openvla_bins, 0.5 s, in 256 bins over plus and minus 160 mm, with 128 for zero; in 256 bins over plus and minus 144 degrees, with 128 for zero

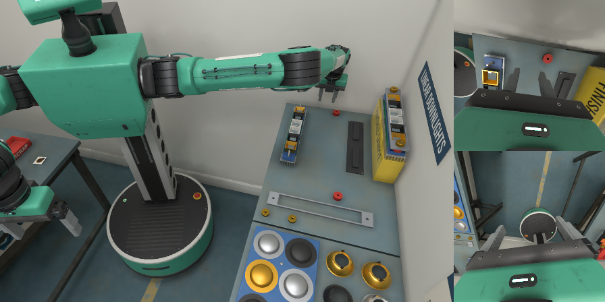R -368 164 592, 6 69 72, -100 6 2, 110. L 412 -217 1194, 11 57 82, 95 19 -26, 42. Base. Camera 1633, -6 -69 -72

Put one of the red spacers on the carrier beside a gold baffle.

128 128 128 128 128 128 255 170 146 154 128 128 128 97 128 128 128
